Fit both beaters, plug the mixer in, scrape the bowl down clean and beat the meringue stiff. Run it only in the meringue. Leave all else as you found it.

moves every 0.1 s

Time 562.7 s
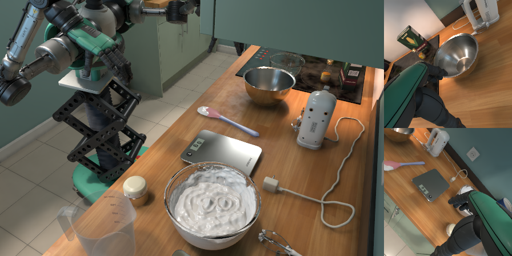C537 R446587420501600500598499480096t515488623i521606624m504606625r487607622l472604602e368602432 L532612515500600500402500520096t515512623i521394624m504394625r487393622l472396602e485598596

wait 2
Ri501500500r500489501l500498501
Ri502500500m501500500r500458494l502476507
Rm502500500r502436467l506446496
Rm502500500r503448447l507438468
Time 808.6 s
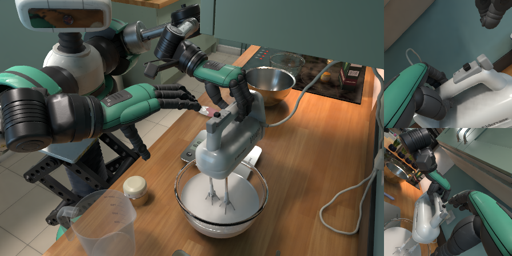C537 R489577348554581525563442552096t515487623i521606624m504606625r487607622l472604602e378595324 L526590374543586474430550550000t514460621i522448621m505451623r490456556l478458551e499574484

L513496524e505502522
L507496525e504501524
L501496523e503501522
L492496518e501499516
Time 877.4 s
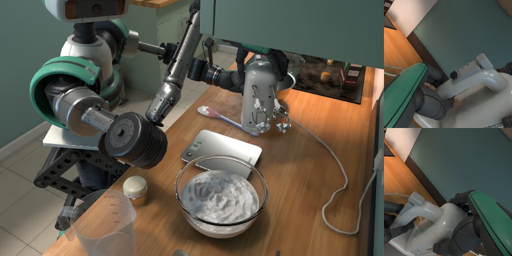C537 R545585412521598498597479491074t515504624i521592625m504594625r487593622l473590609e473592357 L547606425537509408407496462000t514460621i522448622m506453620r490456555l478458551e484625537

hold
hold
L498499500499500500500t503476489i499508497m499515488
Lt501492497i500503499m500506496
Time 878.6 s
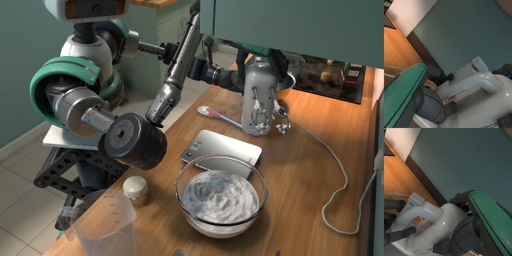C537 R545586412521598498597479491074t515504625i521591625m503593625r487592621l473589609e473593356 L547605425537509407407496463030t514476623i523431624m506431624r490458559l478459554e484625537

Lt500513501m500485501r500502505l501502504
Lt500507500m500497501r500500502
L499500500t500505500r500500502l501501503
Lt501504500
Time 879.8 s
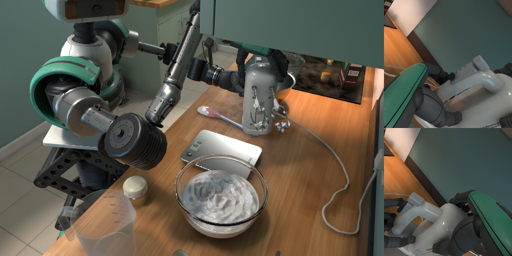C537 R545586412521598498597478491074t516504625i521591625m504593625r487592621l473589609e473592356 L547606425537509408407495463058t515491625i524418626m506418625r490460566l478461560e484625538

hold
Lt500498500
Lt500497500
L499499501
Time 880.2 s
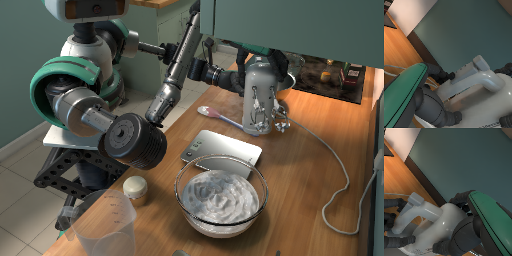C537 R545586412522598498597478491074t516504625i521591625m504593625r487592621l473589609e473593356 L547606425537509407407495463057t515490625i524418626m506418625r490460566l478461560e484625538

L497499505
L494498510e495509506
L492497517e492513511
L490496523t500501500
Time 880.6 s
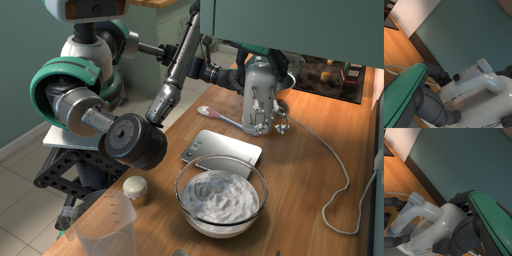C537 R545586412521598498597479491074t516504625i521591625m504593625r487592621l473589609e473593357 L545606429537509408407495462055t515488625i524418626m506418625r490460566l478461560e482628540

L487493531502500499500
L486488535505501498500t500503500i500498500m500498500
L492478531512504495500e493472534
R499497500 L497468525519506492500e498456530
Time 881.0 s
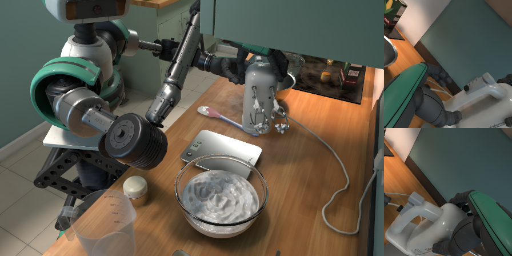C537 R545586412521598498597479491074t516504625i521591625m504593625r487592621l473589609e473593357 L541601442535516408407502464058t515490625i524417626m506417625r490460566l478461560e478623554

R506504498 L499464522522507489500e498453526
R514513497500501500500 L499467521522507488500e494458523
R522521496500502500500 L498470524521506486500e488463524
R527524496500503499500 L495472528520506485500
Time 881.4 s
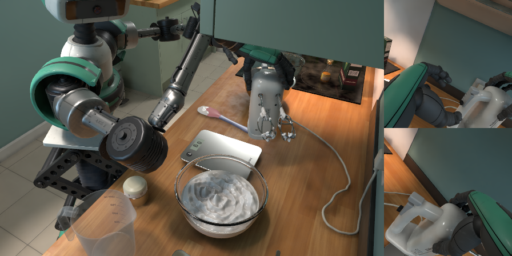C537 R551592411521598498597479490074t516504625i522591625m504593625r487592621l473589609e473595357 L541588452532539414407529478060t515491625i524416626m506416625r490460566l478461560e475605565

R530525496500503499500 L492478532519507484500
R531523497500503499500t502555485r501491501 L490481536518507482500
R534519499500504499500 L490487539516507480500
R537514501500506499500e515500518 L490492540515507479500
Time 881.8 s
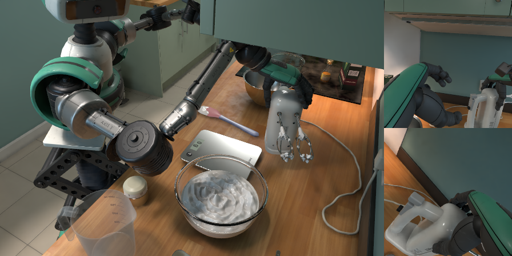C537 R565604409521598497597479485074t516504625i522591625m504593625r487592622l473589609e477600361 L538581467537552423417556499060t515491625i524416626m506416625r490460566l478461560e463597577

R539507506500508499500r501492500 L491499542513506478500
R539501511500509499500 L492505544511506477500
R536495519500509499500 L493514546509507476500
R533491525500510499500 L495519546508507476500
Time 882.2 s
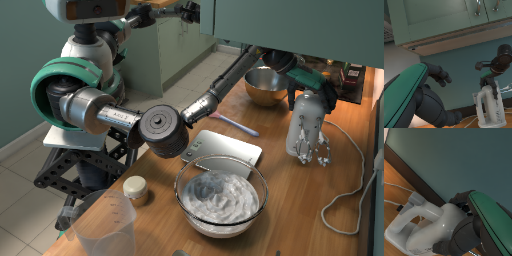C537 R583608413519598495594480473074t516504625i522591625m504593625r487592622l473589609e486598375 L536583486548550428442580517060t515491625i524416626m506416625r490460566l478461560e444598587

R529491531500510499500 L498526545506507477500
R526493535500510499500 L500530542504507478500
R523497538500510498500 L500530534503506481500
R521499537500509498500 L500524526502504486500
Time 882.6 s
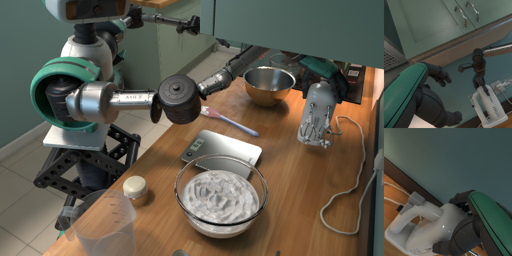C537 R595608427518598493589481459074t516504625i522591625m504593625r487592622l473589609e494592399 L536594504556538426473592527060t515491625i524416626m506416625r490460566l478461560e433601591

R514506529500506499500 L500513514501502492500
R507511519499504499500
R503512509 L498499498
R500509502
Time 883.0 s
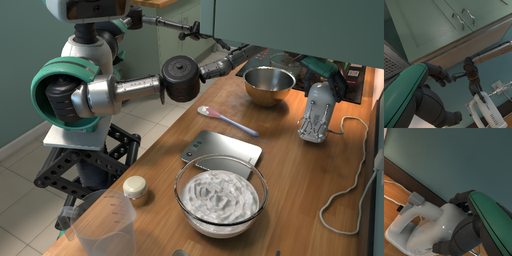C537 R600615436517598491586481453074t516504625i522591625m504593625r487592622l473589609e494590417 L537597508557534425480594527060t515491625i524416626m506416625r490460566l478461560e432601591

R498504500
hold
hold
hold
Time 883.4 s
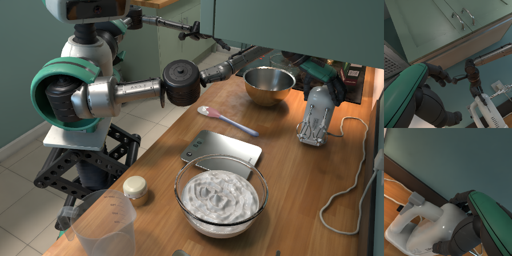C537 R600617435517598491586481453074t516504625i522591625m504593625r487592622l473589609e494592415 L537597508557534425479594528060t515491625i524416626m506416625r490460566l478461560e432601591

hold
R498498500
R499502500
R499504500
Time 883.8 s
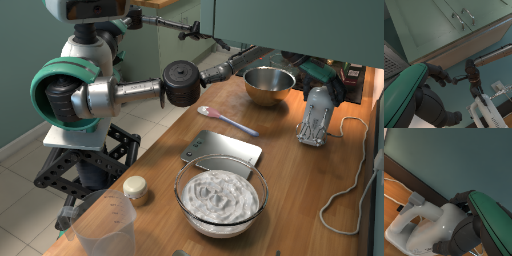C537 R600618435517598491586481453074t516504625i522591625m504593625r487592622l473589609e494592415 L537597508557534425479594528060t515491625i524416626m506416625r490460566l478461560e432601591

R498503501
R498503500
R498502500
R498500500
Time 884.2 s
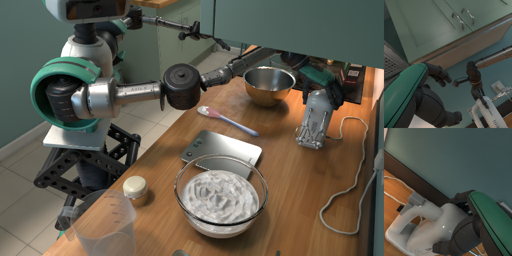C537 R600621436518598491586480454074t516504625i522591625m504593625r487592622l473589609e494594414 L537597508557534425479594528060t515491625i524416626m506416625r490460566l478461560e432601591

hold
hold
hold
hold
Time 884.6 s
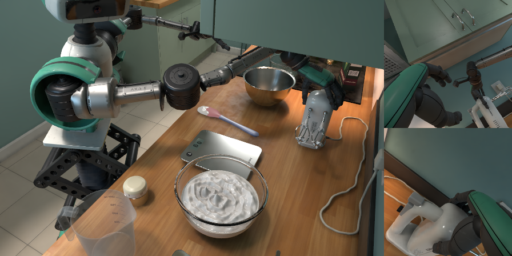C537 R600621436517598491586481453074t516504625i522591625m504593625r487592622l473589609e494594414 L537597508557534425479594528060t515491625i524416626m506416625r490460566l478461560e432601591

hold
R500499499
hold
hold
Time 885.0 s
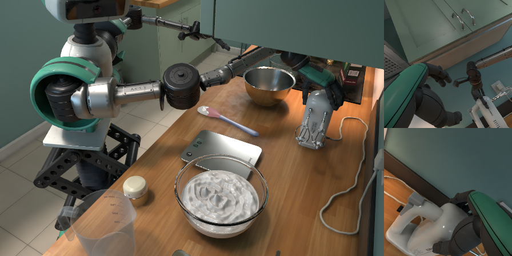C537 R600621435517598491586481453074t515504625i522591625m504593625r487592622l473589609e494594414 L536597508557534425479594528060t515491625i524416626m506416625r490460566l478461560e432601591

hold
Rt500529497i499485500m501492500r500496500
Rt501500500i500499500m500499500r500499500
Rt500499500i500501500m500501500r500501500l500501500
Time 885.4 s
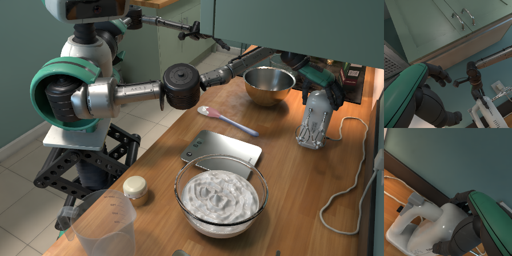C537 R600621435517598491586481453075t515502624i522592625m504594625r487593622l473589609e494594414 L536597508557534425479594528060t515491625i524416626m506416625r490460566l478461560e432601591

Rt500499500i500502500m500502500r500502500l500502499
Rt500499500i500502500m500502500r500503500l500503499
Ri500502500m500503500r500503500l500504499
Rt500493499i499508500m500509500r500508500l500508497
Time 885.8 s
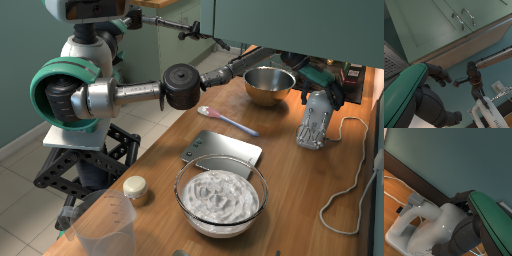C537 R600621435517598491586481453081t516500624i522595625m504597625r487596622l473591609e494594414 L536597508557534425479594528060t515491625i524416626m506416625r490460566l478461560e432601591

Rt500489499i499513498m500511500r500508500l499511495
Rt500487498i499510498m500508500r500508500l500509496
Rt500492499i500504499r500506500l499508496
Rl499506497
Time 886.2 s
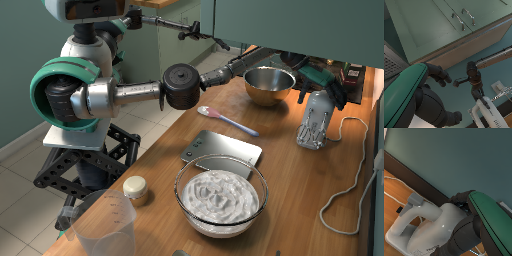C537 R600621435518598491586480453096t516487623i521607623m504607625r487605622l473601604e494594414 L536597508557534425479594528060t515491625i524416626m506416625r490460566l478461560e432601591

Rt500501500i500499501
hold
hold
R500496500
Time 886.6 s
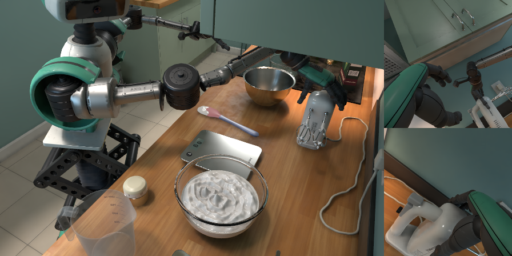C537 R600621435518598491586480453096t516487623i521605624m504607625r487607622l472604602e494594414 L536597508557534425479594528060t515491625i524416626m506416625r490460566l478461560e432601591

R500491500
R499482500
R499473500
R501469502500499499500
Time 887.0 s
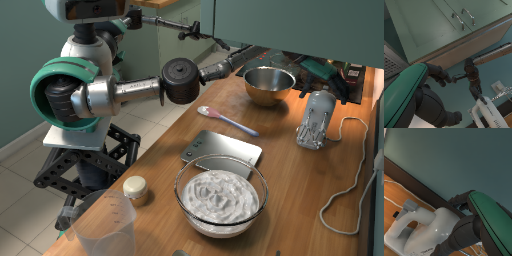C537 R600614435518598491586481453096t515488623i521605625m504607625r487607622l472604602e494590417 L536597508557534425479594528060t515491625i524416626m506416625r490460566l478461560e432601591

R503471506499497498500
R503478507499497498500e485476538
R501488504e488484528
R500496501e495495510
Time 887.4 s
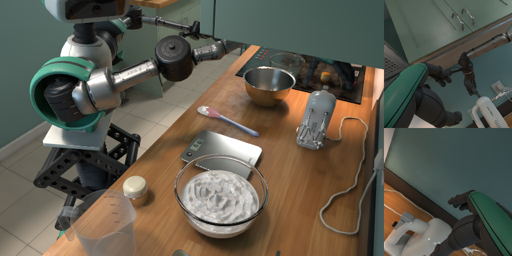C537 R601605438520598492587478457096t515488623i521605625m504607625r487607622l472605602e489581430 L536597508557534425480594527060t515491625i524416626m506416625r490460566l478461560e432601591

R501500498500500499500
hold
hold
hold
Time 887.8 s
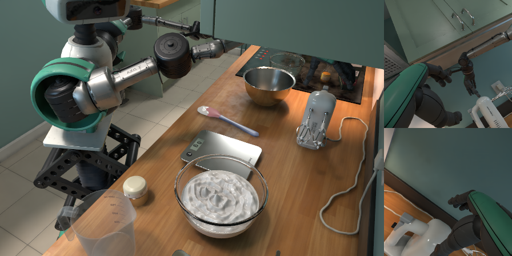C537 R601605437521598492587478457096t515488623i521605625m504607625r487607622l472604602e488580432 L536597508557534425480594528060t515491625i524416626m506416625r490460566l478461560e432602591

R498497501e513514471
R493496500e519522451
R490496497500500500500e512517461
R487495498e506509473
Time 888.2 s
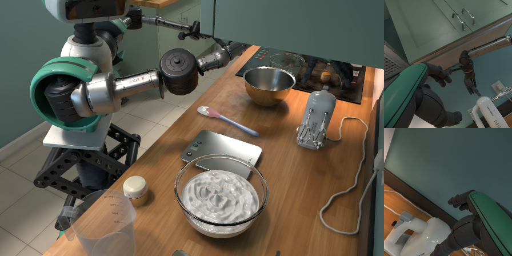C537 R599603437521597491587477457096t515488623i521605625m504607625r487607622l472605602e493586418 L537597508557534425479594528060t515491625i524416626m506416625r490460566l478461560e432601591

R480490500
R473485500
R466484499
R462485498
